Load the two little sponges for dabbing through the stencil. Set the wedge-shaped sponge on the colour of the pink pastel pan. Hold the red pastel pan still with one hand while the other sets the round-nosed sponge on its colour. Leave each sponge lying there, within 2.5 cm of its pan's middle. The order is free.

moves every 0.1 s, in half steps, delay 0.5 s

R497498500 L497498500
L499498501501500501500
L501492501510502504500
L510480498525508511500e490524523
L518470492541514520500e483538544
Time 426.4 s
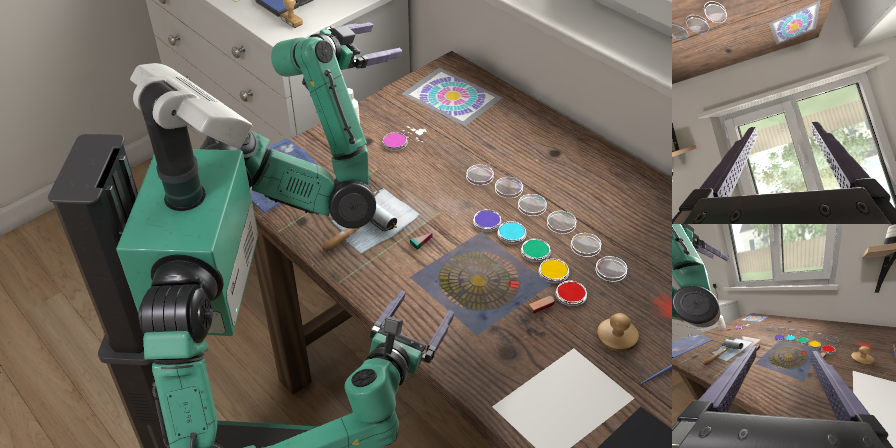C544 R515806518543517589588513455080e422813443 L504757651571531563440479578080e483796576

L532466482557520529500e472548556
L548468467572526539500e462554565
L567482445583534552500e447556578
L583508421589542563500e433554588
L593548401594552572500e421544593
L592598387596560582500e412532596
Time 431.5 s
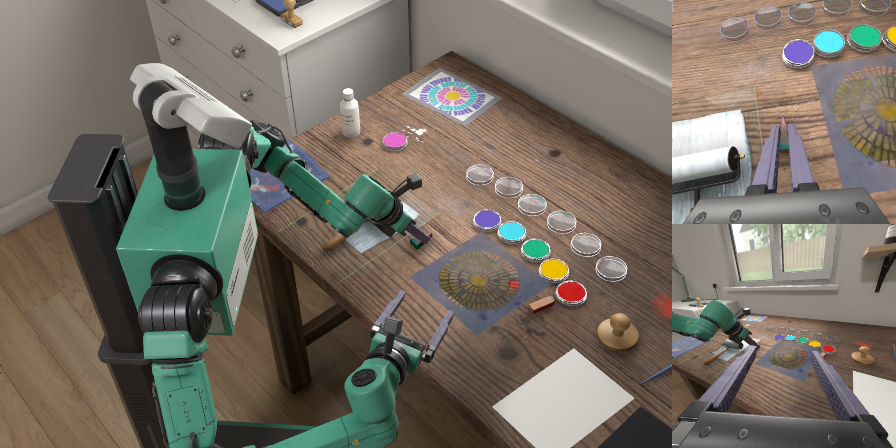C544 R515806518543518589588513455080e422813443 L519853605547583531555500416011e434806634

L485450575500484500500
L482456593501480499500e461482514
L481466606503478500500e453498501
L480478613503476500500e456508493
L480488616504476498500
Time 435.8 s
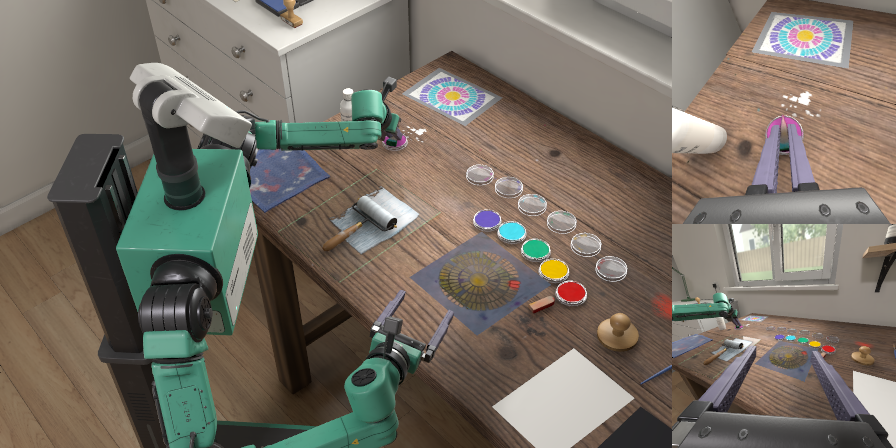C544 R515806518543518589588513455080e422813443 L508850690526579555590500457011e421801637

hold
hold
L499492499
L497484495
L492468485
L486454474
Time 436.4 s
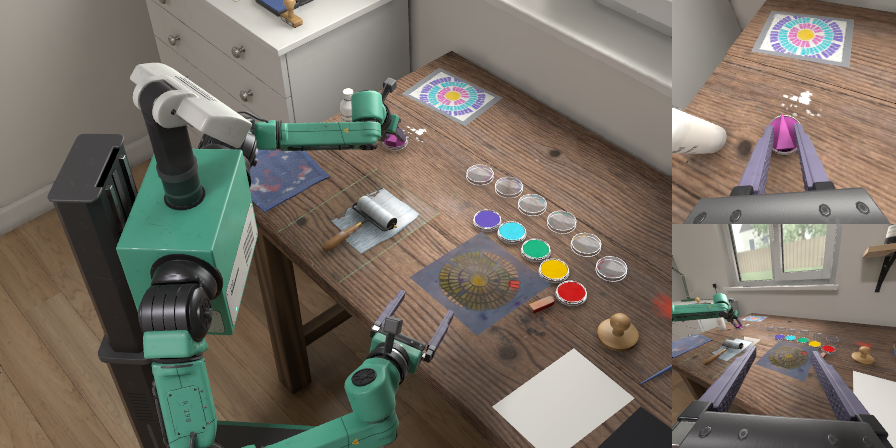C544 R515806518543518589588513455080e423813443 L508851691526579555590500457029e421802637

L479444463
L476442458
L481454464
L489470477
L494486489
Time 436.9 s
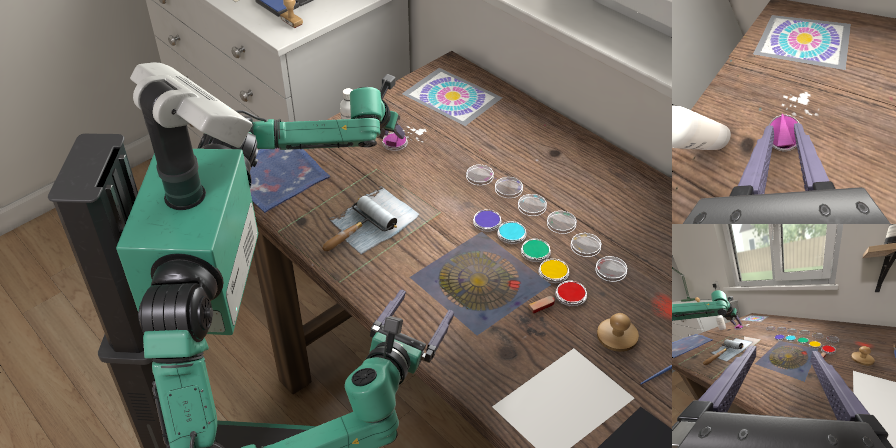C544 R515806518543518589588513455080e422813443 L507847689526579555590500457029e420801637

hold
hold
hold
R504506493497500500500 L508496485500506500500
R512516487492500501500 L519496469500512500540
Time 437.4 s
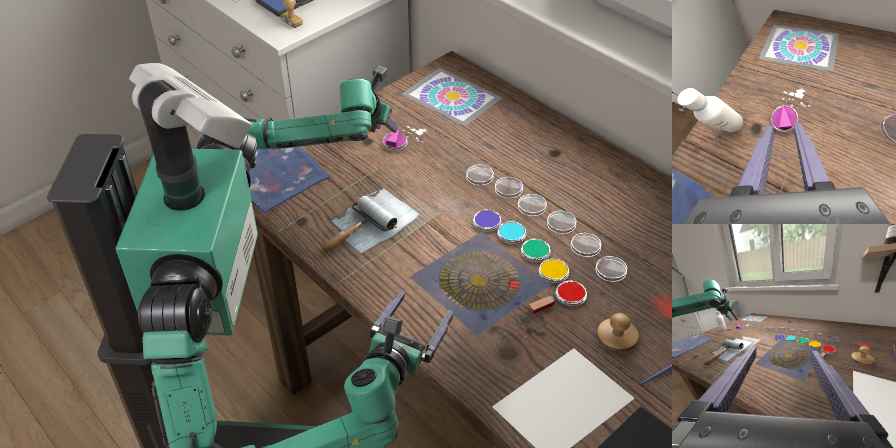C544 R515806518543518589588513455080e423813443 L503835680526579555590500457029e416802635

R524530479483498504500 L539492447501520499540
R535544470476496506491 L554490427500526497540
R544554459471496506500 L564488412500532497531
R548558455468496506500 L568488405500534497500
R547558453465496506500 L569490404500536497500
R547558456465496506500 L569490404500536497500
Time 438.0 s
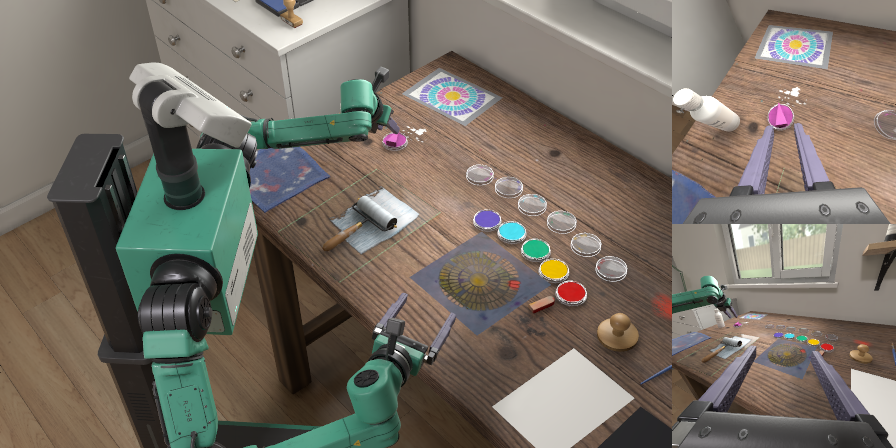C544 R516807517543519588588513454080e424812443 L504835678527579554589500455029e416802636

R546554458468498506500 L569490404500536497500
R540548461471498506500 L569492401498536496500e556464515
R526534470478498504500 L570496399498536496500e562458512
R516520482486500504500 L568498402500536497500e562478499
R505508491 L565496405500536497500e560516481
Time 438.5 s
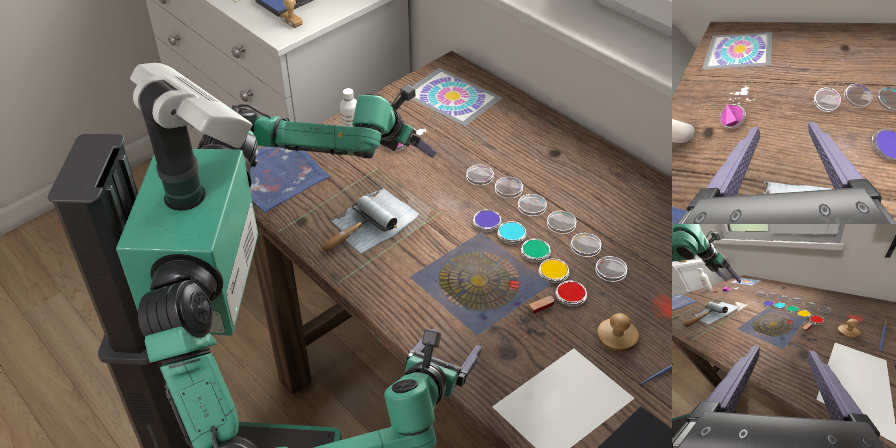C544 R527820508538542582589506456071e436807442 L520833657542578546574499433071e424798639

L568496402498538496500e559546464
L569496398498538496500
L569498398498538496500
L569500398500536497500
L566504398501536496500
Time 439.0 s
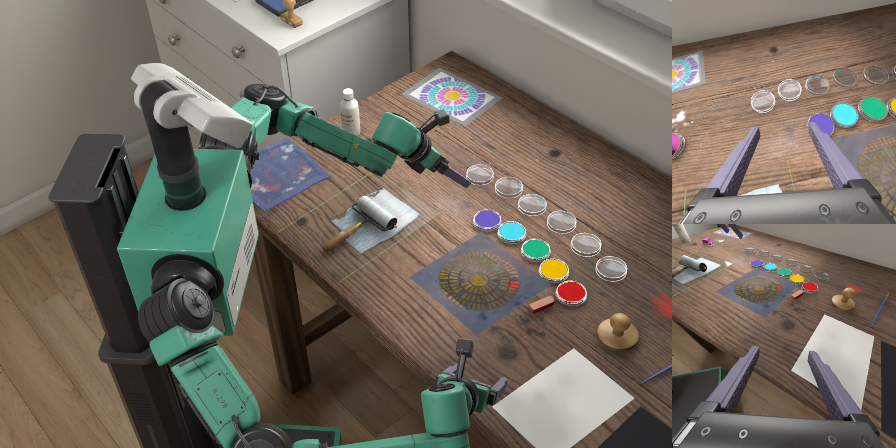C544 R537833498533563570590501457071e447802444 L539832631556577531549499413071e439789642

L565512400500536494500
L563520401498536496500
L563524401498536496500
L562524403501536496500
L561524407501534496500
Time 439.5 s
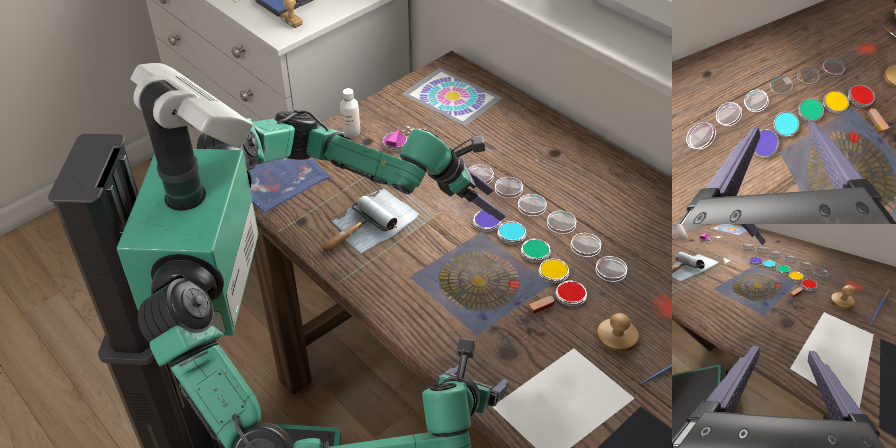C544 R538833498533564569590500457071e447802444 L559832603564576509515499401071e455800631

L554520414498530496500
L539514435500522497500
L523508459500516497500
L509502481
hold
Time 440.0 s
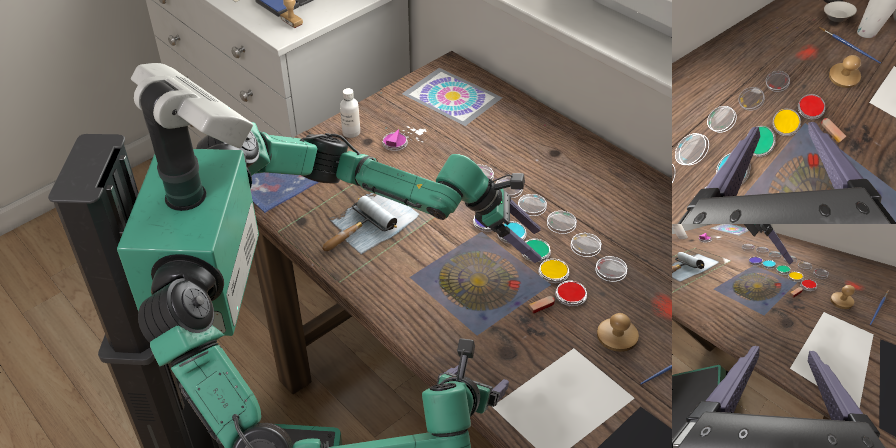C544 R538833498533564569590500457071e447802444 L575837580566575490486499401071e470803615

R499498501 L499498501
hold
L500500500
L504506498
L508514497
